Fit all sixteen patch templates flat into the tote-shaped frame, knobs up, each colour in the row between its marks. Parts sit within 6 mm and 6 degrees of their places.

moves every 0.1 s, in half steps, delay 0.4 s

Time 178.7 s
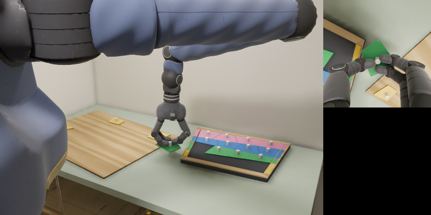C519 R513633532497600500402497520002t500485658i515514661m485506658e583510455

R549500515500544500500
R535500511502532500500
R522506504500520500500
R510512501500512498500t500505498i500492497
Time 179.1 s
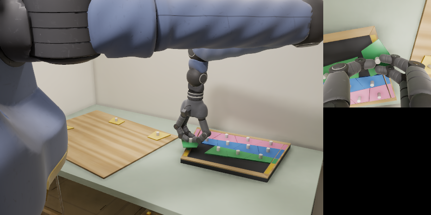C519 R532633538495600502429495571002t500485658i515514661m485506658e586510448

R502512502t500503498i500494497m500502501
R498512500t500502499i500494498
R498508498
R498504498
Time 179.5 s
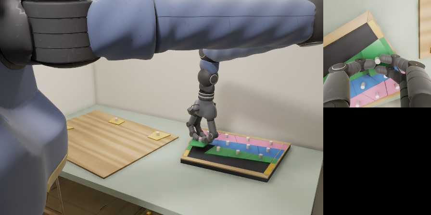C519 R540635540495600502447495584002t500485659i515514661m485506658e586511447

R498500498
hold
hold
hold
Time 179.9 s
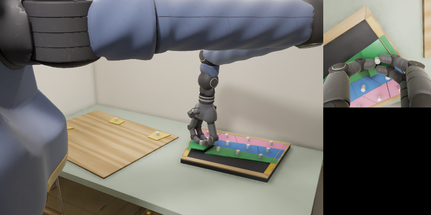C519 R540638540496600502448496585003t500485659i515513661m485507658e586512447

hold
R498500498500500502500
R498504498
R498508498
R498508500
R500504500
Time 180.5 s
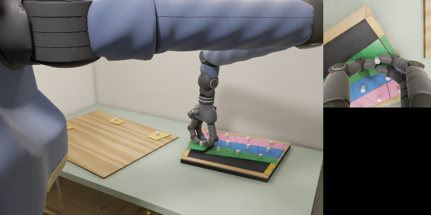C519 R540639540495600502448495585003t500485659i515513661m485507658e586512447

R502502502
R500502502
R498502500
Rt500504498i500495497
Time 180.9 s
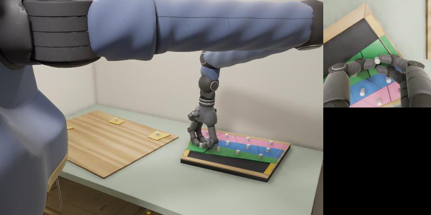C519 R540641540495600502447495585003t500485659i515513661m485507658e586513448

Rt500505498i500494497m500499500
hold
Rt500506498i500493497
Rt500506497i500493496m500498499
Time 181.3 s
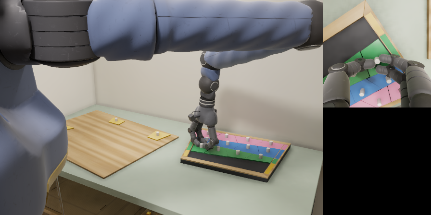C519 R540641541495600502447495585003t500485659i515513661m485507658e586513448

Ri500492496
Rt500505498i500494497
Rt500502499i500498499m500501500
R498500500t500499500i500501500m500502501
R498498500t500497500i500502500m500504501
R498496500t500496500i500504500m500505500
Rt500495500i500505500m500505500
R498492498t500490501i500508500m500513501
R498484498t500490501i500506500
R494474499t500495500m500510501
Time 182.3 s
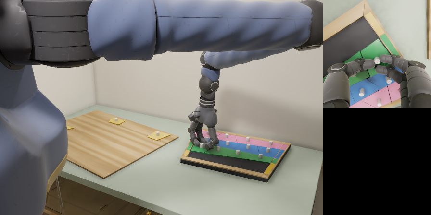C519 R540641541495600502447495585007t500483658i515515661m485508658e586513448

R481466510t500501500
R466462523m500502501
R442472541498498500500e478486560
R422484555498496500500e466488583
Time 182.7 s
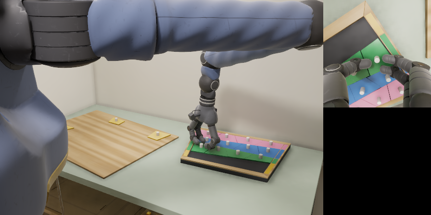C519 R540639541495600503447495585026t500473659i515522661m485520659e586512447

R407490569500496498500e456494596
R401496571500494498500e448500601
R403498567e447506595
R412496562502496500500e448506581
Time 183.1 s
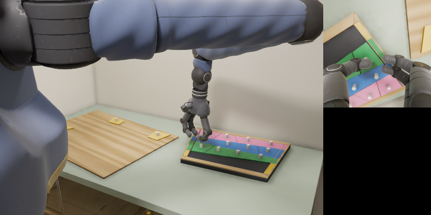C519 R529633550495600502446495584024t500476659i515523661m485522660e581510459

R423496553502496500500e453504570
R435496544
R448500535502498500500
R461502524502498500500
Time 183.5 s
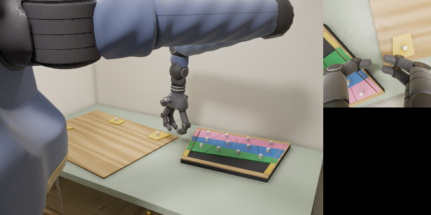C519 R509633564496600502444496582024t500476659i515523661m485522660e570510479

R475506514
R485510507
R494514503
R496512500
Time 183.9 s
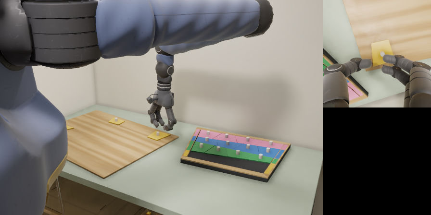C519 R498634573496600502442496581024t500476659i515523661m485522660e562510490

R498508498
R498504500
hold
hold
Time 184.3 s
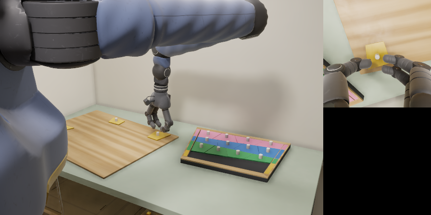C519 R496637574496600502442496581024t500476659i515523661m485522660e561512492

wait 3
R496506498t500505500i500494500m500495500
R496516498
R498522498m500495500
R498520498t500503500i500494499m500495500
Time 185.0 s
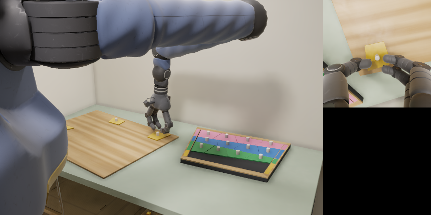C519 R496638574495600502442495581024t500476659i515523661m485522660e561513492

R498512498t500503500i500494500m500495500
Rt500503500m500495500e495498506
Rt500503500i500500499m500495500
Rt500501500i500501499m500495500
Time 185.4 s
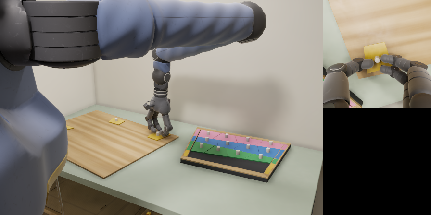C519 R496643574495600502442496581013t500481659i515517660m485517660e560515492

Rt500499500m500495500
R498498498t500499500i500498499m500499499
Rt500502499i500496499m500499499
Rt500505498i500494498m500498498
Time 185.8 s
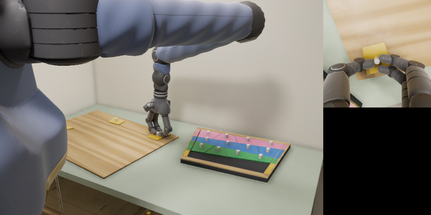C519 R496643574496600502442496581006t500484658i515515660m485511660e559515493

R498494498t500505498
R498482498t500505498i500494498m500497498
R500468496t500505498i500493497
R513456487500498500500t500503499i500494498m500499500
R529452473t500502499i500495498m500501501
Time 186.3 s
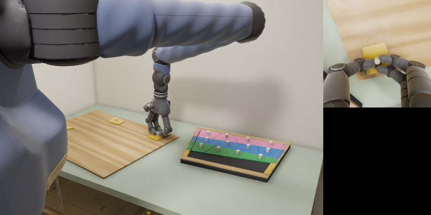C519 R496643574496600502442495581004t500485658i515514660m485508659e560515493

R553462455500498500500
R574478439500496500500
R592492425498494500500e558490415
R600496417498494500500e562494404
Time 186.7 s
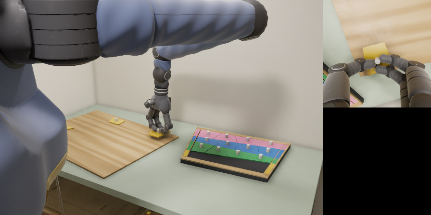C519 R498637572495600503441495581002t500485658i515514661m485506658e564511488

R602496418500494500500e561498393
R603496416500494500500e553502391
R603496416498494500500t500503499e546502394
R601498415498496500500t500504498i500494497e542504394
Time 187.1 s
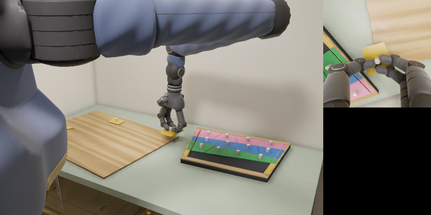C519 R515633559495600502439495579003t500485658i515514661m485507659e576509469

R602498418500496498500m500499500
R602498418500494498500
R602496418498494500500t500505497m500499499
R598496419498494500500i500493496m500499499
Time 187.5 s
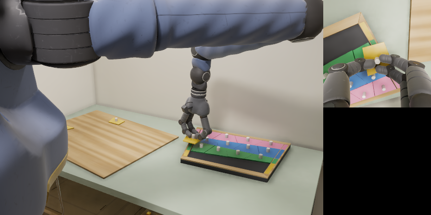C519 R538633541495600502435495576003t500485658i515514661m485507659e587509444

R592498425
R583498430500496498500t500506497i500492496m500498499
R570496441500496498500t500505498i500493497m500499500
R559496449t500504498
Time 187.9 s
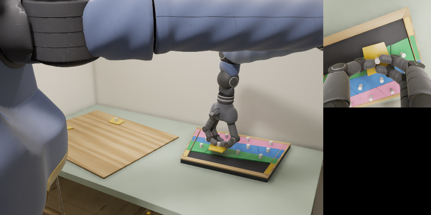C519 R561633523494600502432495573002t500485658i515514661m485506658e593511420

R546500462500498500500m500501501
R533504471t500502499i500494497m500502501
R520508482500498498500
R511510489
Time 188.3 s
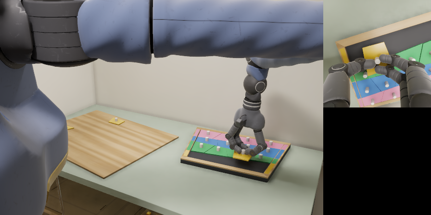C519 R578633509495600503430494571001t500485658i515514661m485505658e594512404

R505512492
R500512496
R498508498
R496504500
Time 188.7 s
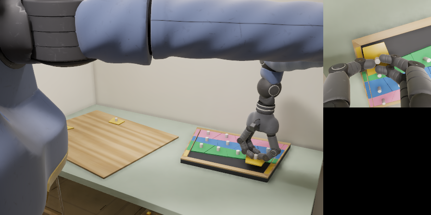C519 R585635504495600503429494570002t500485659i515514661m485507658e594513400

hold
hold
R498496498
hold
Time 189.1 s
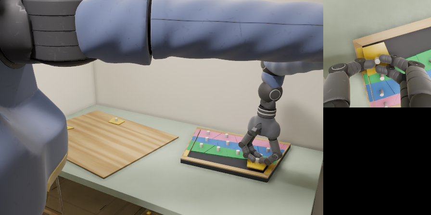C519 R585638503495600503429495570003t500485659i515514661m485507659e594513400

hold
R498500498496500500500
R498502498494498501500
R498506498
R498508498
R500504498
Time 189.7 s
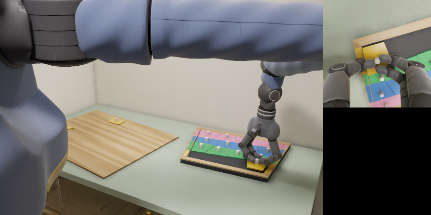C519 R585638503495600502429495570003t500485659i515514661m485507659e594513401

R500500498
R500502498
R500502498
R498500498
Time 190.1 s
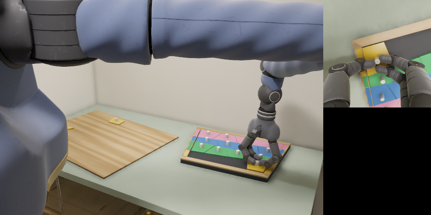C519 R585641503494600500428496570003t500485659i515514661m485507659e594513403

R498500498t500503499
Rt500504498i500494497m500499500
Ri500493497
Rt500505498
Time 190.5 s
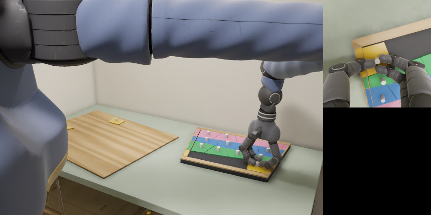C519 R586641503494600500428496570002t500485658i515514661m485506659e594513403

Ri500492496m500498499
Rt500504498i500494497m500499499
Rt500501499i500498499m500500499
R498498498t500499500i500501500m500502501
R498496498t500497500i500502500m500504501
Rt500496500i500504500m500505501
R498494498t500495500i500505500m500505500
R498492498t500491502i500509500m500513501
R496484500t500494500i500506499m500512501
R492476501t500497500m500510501
R477466506500498498500
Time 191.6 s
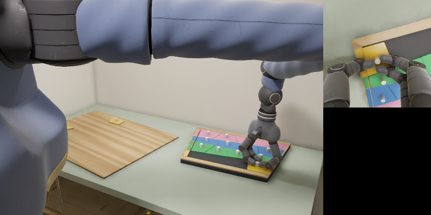C519 R586641503494600500428496570008t500482658i515516661m485509659e594513403

R459462510500496498500
R430472521500492500500
R403484531500490500500i500499500
R384494537500488500500
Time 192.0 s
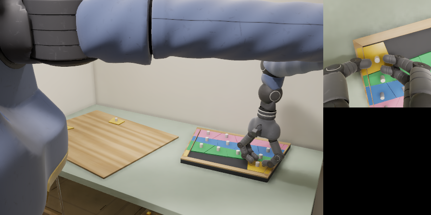C519 R585638503495600500428496570024t500476658i515523660m485521660e594513402

R374496540500486500500
R370496540500484502500
R370496540500484502500
R369496542500486502500
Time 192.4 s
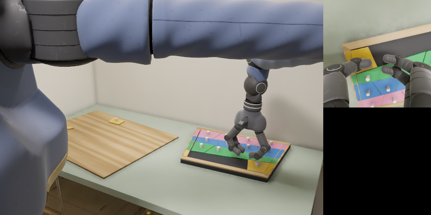C519 R568633509496600500424497565024t500476658i515523660m485522660e594512411

R369498542500486500500
R367498541500484500500
R367496541502484502500
R370496540502486502500
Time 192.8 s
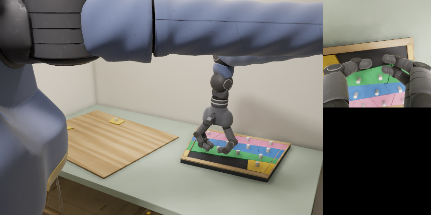C519 R541633518496600499417497556024t500476658i515522660m485522660e591514431

R372496540500486500500
R367496541500486500500
R367498541500486502500e429432632
R370498540500484502500e419420631
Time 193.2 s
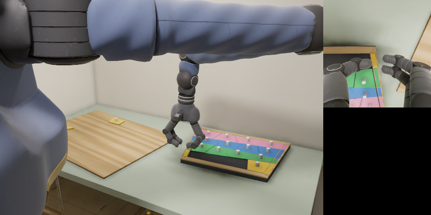C519 R513633527496600499412496546024t500476658i515522660m485522660e583517454

R359494547502482500500
R355494546502484500500
R365496541500486502500e412506598
R374496540500486502500e411504592
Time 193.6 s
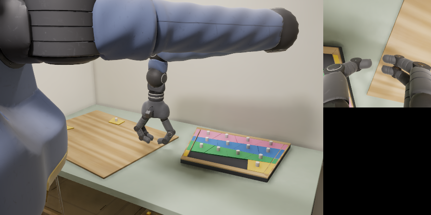C519 R487634536496600498407497538024t500476658i515522660m485522660e569511481

R372496540502484500500e401504589
R370498540502484500500e397506584
R368498539502486502500e396508574
R368496539502486502500
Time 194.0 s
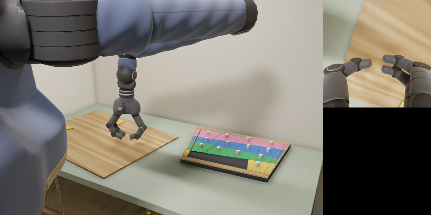C519 R453633547496600498403496525024t500476658i515522660m485522660e547509505

R370496540502486500500
R369498542502484500500e382510559
R371496542502484500500e380506553
R372496540502486500500e379504545
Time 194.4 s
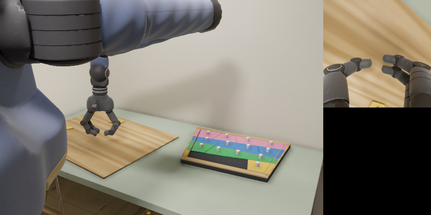C519 R429633555496600498401496515024t500476658i515522660m485522660e523510523

R374496538502486502500e384506537
R382496535502486502500e388506531
R394496532502488500500e393504524
R409498527502490500500
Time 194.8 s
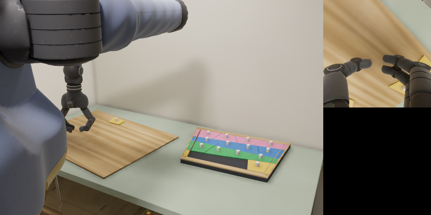C519 R401633565496600497400496503024t500476658i515522660m485522660e496511535

R423498523502492500500
R442500516502494502500
R457504512502496502500
R473508507
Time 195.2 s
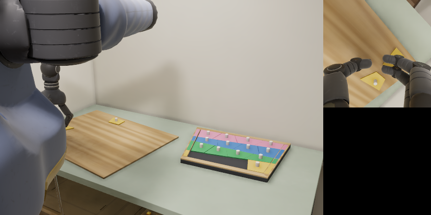C519 R376633572496600497400496494024t500476658i515522660m485522660e473512540

R482512502502498500500
R492514499
R496514500
R498510500
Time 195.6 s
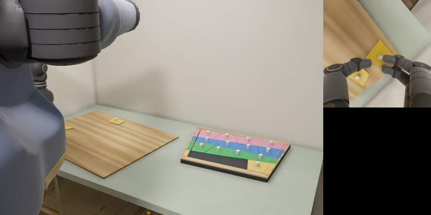C519 R365634576496600497401495490024t500476658i515522660m485522660e463513541

R498506498
hold
hold
hold
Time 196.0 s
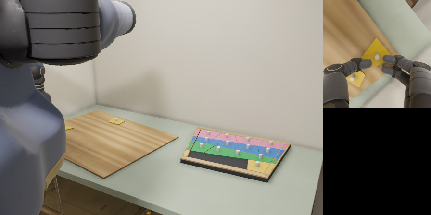C519 R363637577496600497401496489024t500476658i515522660m485522660e462515541

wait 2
R498508500t500505500i500496500m500496500
R498518500
R498522500i500496500m500496500e492512499
R498522498t500503500i500496500m500496500
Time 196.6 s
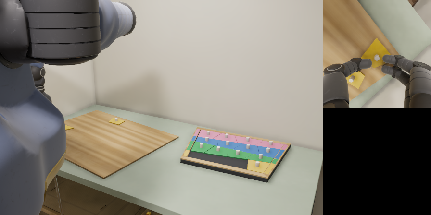C519 R363638577496600497401495489024t500476658i515522660m485522660e462516541

R500514498t500503500i500496500m500496500
Rt500503500i500496500m500496500
Rt500503500i500495500m500496500
Rt500503500i500501500m500496500
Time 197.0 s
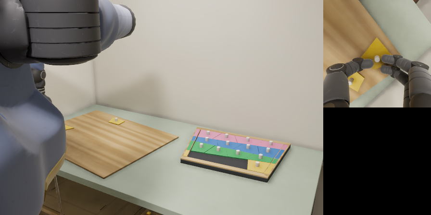C519 R363642577496600497401495489015t500481658i515518660m485518660e461518541

Rt500503501m500496501
Rt500498501i500502500m500496501
Rm500495500
R496500498t500500499i500499499m500500499
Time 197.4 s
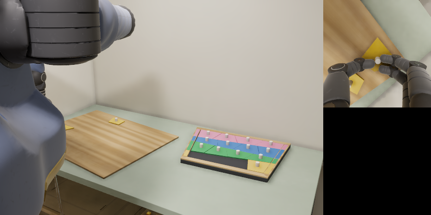C519 R364643577496600497401496489007t500484658i515515660m485514660e461518541

R498498498t500504499i500497499m500499499
R498484498t500506498i500495498m500498498
R502468496i500495498m500497498
R517454492t500505498i500494498m500497498
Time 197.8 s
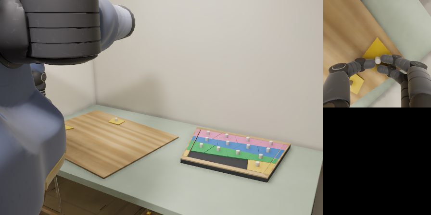C519 R364643577496600497401496489006t500484658i515517660m485509660e461518541

R538450486
R566462478500498500500
R591480469i500493497m500499500e592480489
R610492462498496500500t500505497
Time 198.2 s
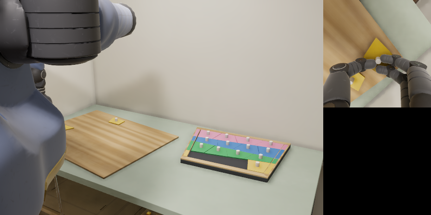C519 R365638576496600498401496489002t500487658i515516660m485507658e464515541

R618494459m500499500
R625498458498496500500
R625498458498496498500e614492463
R625498458498496498500e613488459
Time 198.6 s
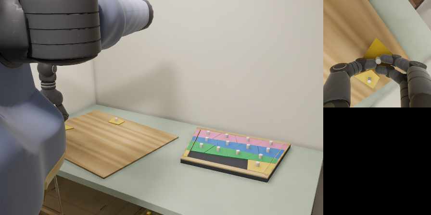C519 R384633570496600498401495487001t500487658i515516660m485506658e483510538

R625498458e613490451
R625498458498496500500e614492443
R625502456e606496438
R625498458498496498500e609496432
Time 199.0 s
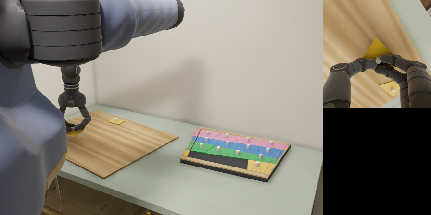C519 R411633561496600498401496484001t500487658i515516660m485505657e510508530

R622494460e603492428
R625500456498498498500e600496421
R625496458498496500500e599494413
R625498458e591496410
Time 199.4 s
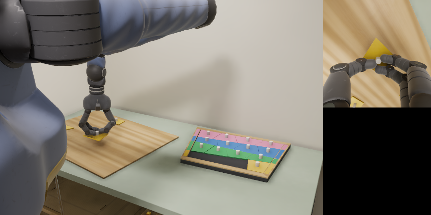C519 R442633551496600498402495481001t500487658i515516660m485505657e534506516

R625496458500496498500e590496404
R623498458e584496402
R623500456498498498500
R625496458498496498500
